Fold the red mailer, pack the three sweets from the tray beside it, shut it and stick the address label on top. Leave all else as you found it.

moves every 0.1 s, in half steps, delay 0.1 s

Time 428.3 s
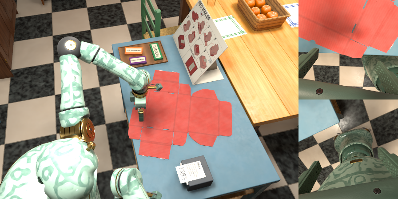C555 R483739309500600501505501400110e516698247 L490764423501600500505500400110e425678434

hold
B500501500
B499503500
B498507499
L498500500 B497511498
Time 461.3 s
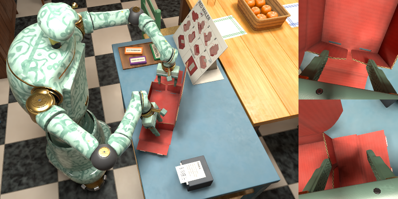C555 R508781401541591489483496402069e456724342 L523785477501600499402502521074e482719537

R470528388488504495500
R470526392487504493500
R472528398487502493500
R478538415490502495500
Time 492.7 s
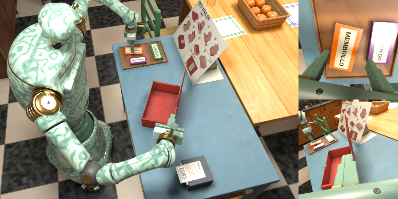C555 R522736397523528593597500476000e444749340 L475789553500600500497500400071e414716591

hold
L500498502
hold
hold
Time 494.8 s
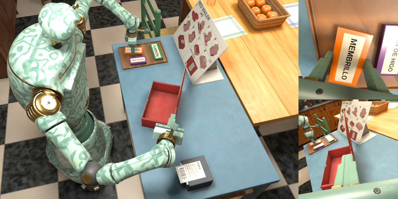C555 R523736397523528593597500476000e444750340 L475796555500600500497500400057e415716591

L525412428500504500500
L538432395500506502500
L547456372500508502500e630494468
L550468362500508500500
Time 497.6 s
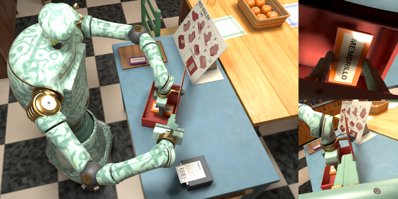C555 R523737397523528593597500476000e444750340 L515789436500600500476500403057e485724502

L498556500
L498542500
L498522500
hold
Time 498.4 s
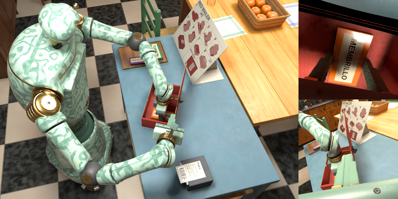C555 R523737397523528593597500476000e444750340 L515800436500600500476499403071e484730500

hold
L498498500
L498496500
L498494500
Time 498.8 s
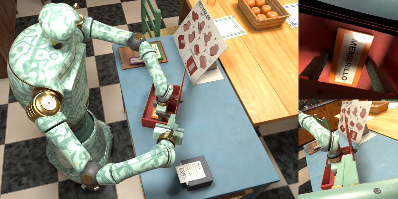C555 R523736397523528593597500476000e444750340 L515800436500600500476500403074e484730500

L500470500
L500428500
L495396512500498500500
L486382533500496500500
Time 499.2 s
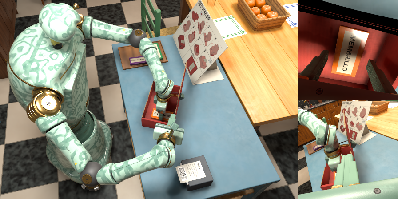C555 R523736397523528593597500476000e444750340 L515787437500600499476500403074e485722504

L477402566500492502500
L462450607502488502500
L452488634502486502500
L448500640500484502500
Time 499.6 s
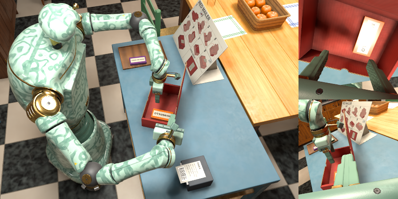C555 R523737397523528593597500476000e444750340 L509774458501600500484500401074e485712527

L446502640500484504500
L446504640500484504500
L446504640502484502500
L446504640502484502500
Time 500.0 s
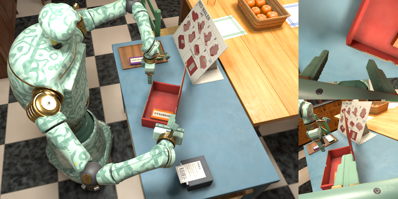C555 R523737397523528593597500476000e444750340 L498775488501600499496499400074e473711557

L448508640502484504500
L448516638500484504500
L450524632500484502500
L453530624502484502500
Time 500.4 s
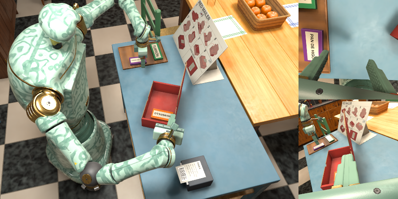C555 R523736397523528593597500476000e444750340 L489778518501600499508499400074e449714580

L461538603502488502500
L471548574502492500500
L481544546502494500500
L491522521
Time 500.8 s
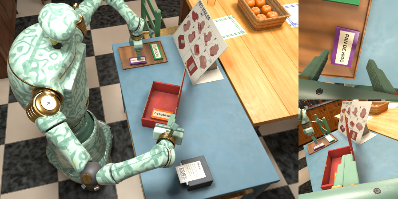C555 R523736397523528593597500476000e444750340 L483787535500600499515499401074e433717587

hold
hold
hold
L500524498
L500548498500498500500
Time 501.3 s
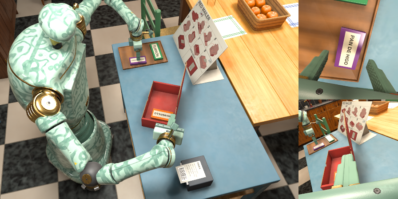C555 R523736397523528593597500476000e444750340 L483788536500600500515500401074e433718587

L500552498
L498542498500498500500
L498522498
hold
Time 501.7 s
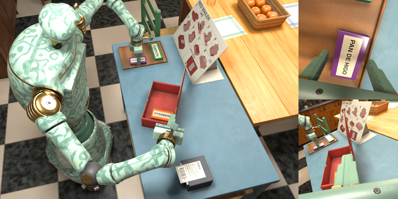C555 R523736397523528593597500476000e444750340 L482799535499600500517500401074e436720586

hold
L498500500
hold
L498500500500500500460
L500498500500500500460
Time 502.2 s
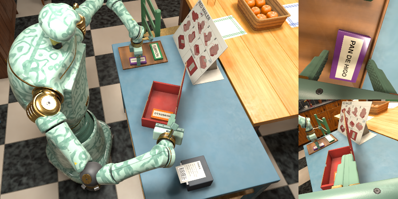C555 R523736397523528593597500476000e444750340 L482799535500600500517500401064e436720586

L500498500500500500460
L500498500500500500490
L500494500500500500490
L500470500500500500490
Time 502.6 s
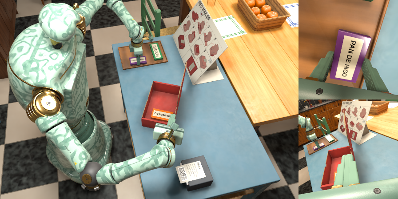C555 R523736397523528593597500476000e444750340 L483799535500600500517500401055e436720586

L502442494
L512418471500504500500
L528408444500508500500e551474480
L546424412500514500500e591470457
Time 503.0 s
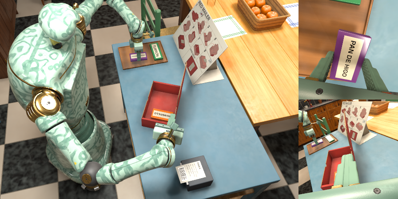C555 R522736397523528593597500476000e444750340 L485783529500600500514500401055e439716585

L558448387500518500500
L563466375500520500500
L565476373500520500500
L565488373500518498500
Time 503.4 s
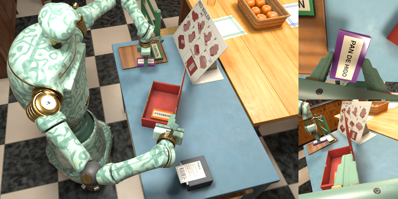C555 R523737397523528593597500476000e444749340 L498774503499600501499501400055e465711567

L567496371498518498500
L565500371498520498500
L563502375498520498500
L560502385498518496500
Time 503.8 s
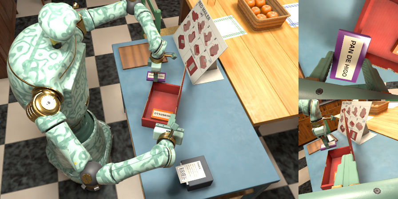C555 R523737397523528593597500476000e444749340 L512774475499600501485500401055e481712540

L551504400498516496500
L537520425500512498500
L526532450500508498500
L514524477
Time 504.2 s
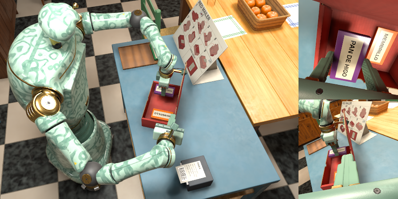C555 R523737397523528593597500476000e444749340 L520778457499600501476500403055e486716521

hold
hold
hold
L500534500
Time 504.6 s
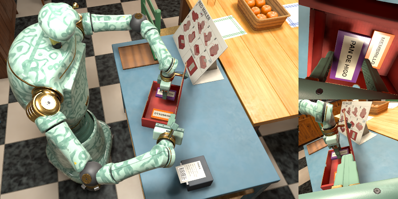C555 R523736397523528593597500476000e444749340 L520779456500600500476500403055e486717520

L500564500
L498572500
L498564502
L498552500
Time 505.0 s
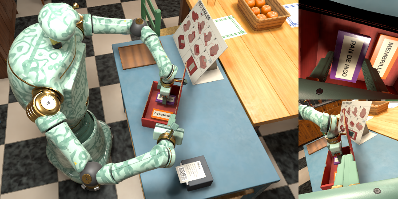C555 R523737397523528593597500476000e444749340 L520794456499600500476500403055e485725519

L498540500
L498522500
hold
hold
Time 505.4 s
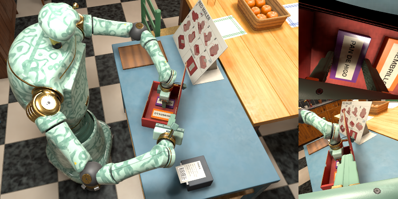C555 R523736397523528593597500476000e444749340 L520799456500600500476500403055e485729518

hold
L498500500500500500518
hold
hold
hold
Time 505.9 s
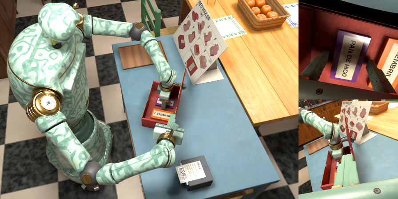C555 R523737397523528593597500476000e444749340 L520799456500600500476500403073e485729518

L500496502
L500494502
L500472500
L498434498
L499402510500504500500
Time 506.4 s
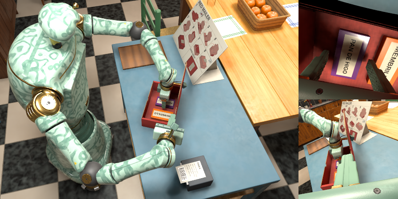C555 R523737397523528593597500476000e444749340 L520792456500600500476500403073e485725519

L496386530500510500500
L491406565500520500500
L486452605500534500500
L484488632500542502500
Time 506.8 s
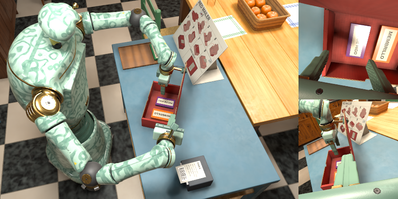C555 R523736397523528593597500476000e444749340 L519774470501600500461500408073e483715534

L480502640500544502500
L480506640500546502500
L480508640502546502500
L482512642502546500500
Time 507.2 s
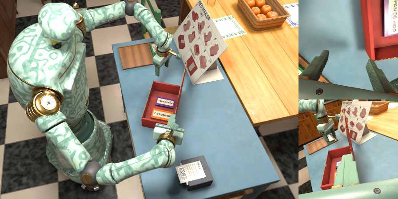C555 R523736397523528593597500476000e444749340 L516775500500600499433500426073e471718558

L482516640500546500500
L480518640500544502500
L482518638502544502500
L484518632502542500500
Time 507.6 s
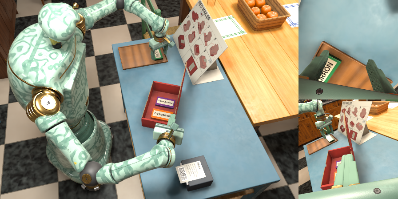C555 R523736397523528593597500476000e444749340 L513779530500600499412499453073e455721575

L483518622502540500500
L485524601502534500500
L491536575502524500500
L493534545502514500500
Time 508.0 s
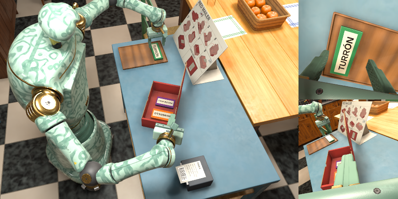C555 R523736397523528593597500476000e444749340 L510785552499600500403499476073e444723582

L497518518
L498502504500502498500
hold
hold
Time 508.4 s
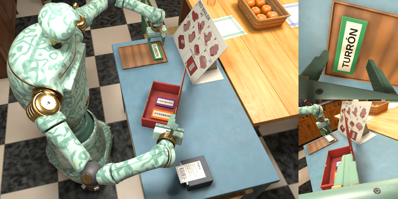C555 R523736397523528593597500476000e444749340 L510788555500600500402500479073e443723582

L500526496
L500550494
L500552494
L500540496
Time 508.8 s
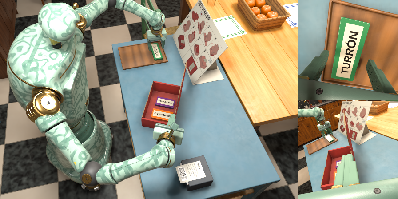C555 R523737397523528593597500476000e444749340 L510796554500600500402500479073e444726581

L498522498
hold
hold
hold
hold
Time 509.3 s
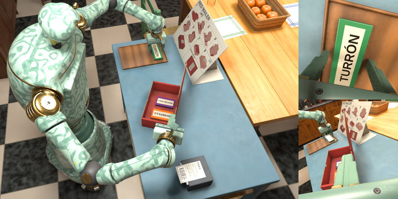C555 R523736397523528593597500476000e444749340 L510799554500600500402500479073e444727581

L500500500500500500460
L500500500500500500460
L498498500500500500460
L498498500500500500490
L500494500500500500490
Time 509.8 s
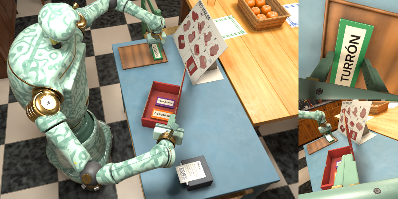C555 R523737397523528593597500476000e444749340 L510799554500600500402500479054e444727581

L500470498500500500490
L499440492
L501418464500504500500
L503414428500508500500
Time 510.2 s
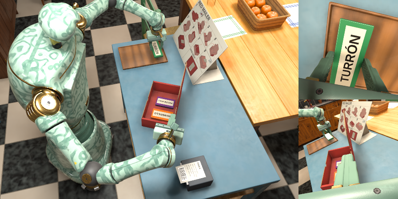C555 R523736397523528593597500476000e444749340 L510788551500600500402500480054e444724581

L506434391500514502500e550484474
L508458365500518502500e569490459
L509470355500518500500
L507474353498518500500
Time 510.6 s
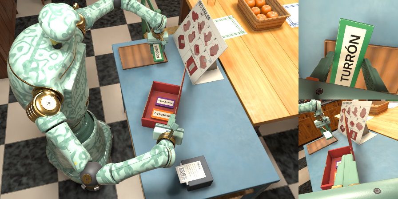C555 R523737397523528593597500476000e444750340 L512777524500600500400500492054e458722573

L507478353498518500500
L507482353500518500500
L509490355500518500500
L507496353498518500500
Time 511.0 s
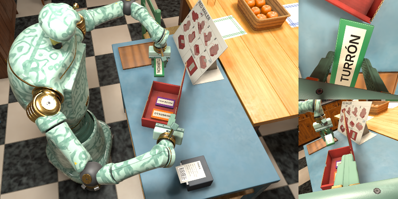C555 R523737397523528593597500476000e444750340 L513774492499600501400499505054e475721553

L507500353498518498500
L507500357498518498500
L508502369498518498500
L508506385498514498500
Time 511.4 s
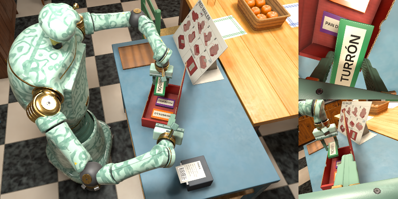C555 R523737397523528593597500476000e444750340 L514774461499600500402499519054e485721527

L504520415498510498500
L504530444500508498500
L502522474
L500508494
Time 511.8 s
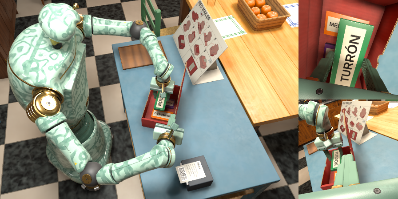C555 R523737397523528593597500476000e444750340 L515779447500600501403500524054e486724514

L500502502
L500500502
hold
hold
L500536502
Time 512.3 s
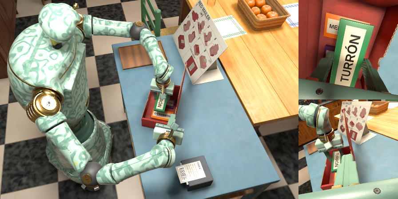C555 R523737397523528593597500476000e444750340 L515779447500600500403500524054e486725514

L500572500
L498576498
L498556498
L496530500
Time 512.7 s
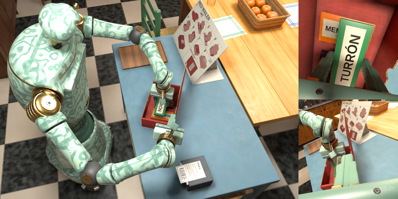C555 R523737397523528593597500476000e444750340 L515793447500600501403499524054e484734513

hold
hold
hold
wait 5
R498498500500500500540 L498498500498500500518
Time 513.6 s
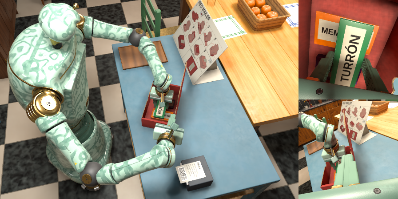C555 R523737397523528593597500476000e444750340 L515795447500600500403500524054e484734513

hold
L498498500500500500500
hold
L500500500
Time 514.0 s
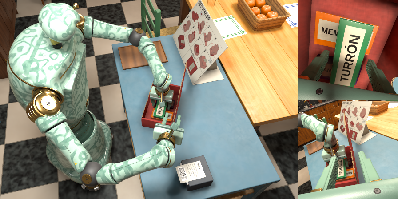C555 R523736397523528593597500476040e444750340 L514795447500600500403500524072e484734513

hold
L498498500
L498494500
L500470500
L500430500
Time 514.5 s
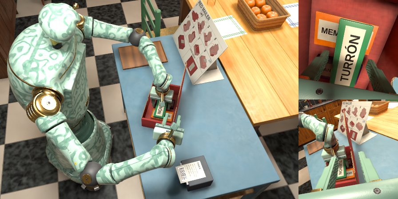C555 R523736397523528593597500476040e444750340 L514794447500600500403500524072e484733513

L501400516494498500500
L507390544484494501500
L516410577472490504500
L522448607460486507500
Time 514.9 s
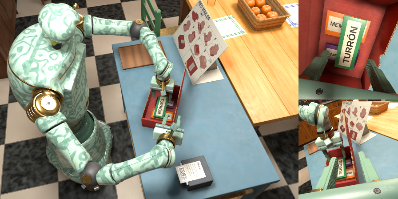C555 R522736397523528593597500476040e444750340 L516773453500600491402502521072e484723528

R503500516 L525474624452484508500
R509500541 L528482630448482506500
R514498559 L534484628450482506500
R515498563500500498500 L545484623452484506500
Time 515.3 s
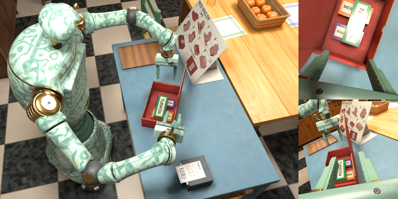C555 R524737403523528593597500476040e447751344 L522767479498590457400502508072e471730557

R515500563 L567486589460488505500
R515500561 L589492538476492502500
R514500557 L594496495490496501500
R514500553 L585498478
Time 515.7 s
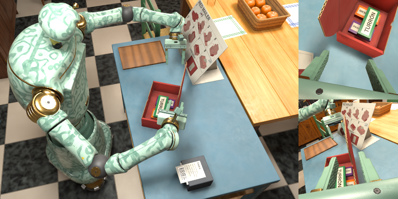C555 R528737416523528593597500476040e452752351 L539765494499577436400500501072e473732553

R509498539 L557498480
R501498520 L523500488502498498500
hold
hold
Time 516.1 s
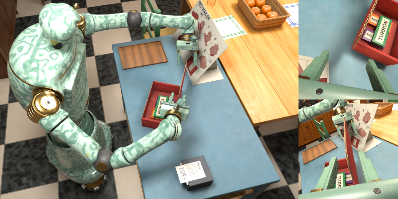C555 R530737423523527593597500476040e454752354 L548765491500576435400500500072e478731544

hold
L500498500
hold
R498496498
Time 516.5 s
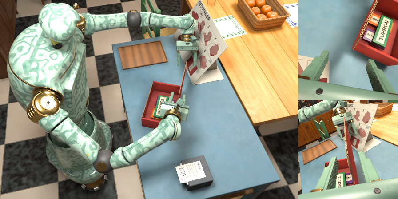C555 R530737423523527593597500476040e454752354 L548765491500576435400500500072e478730544

hold
hold
hold
R500498500500500500460
R500498498
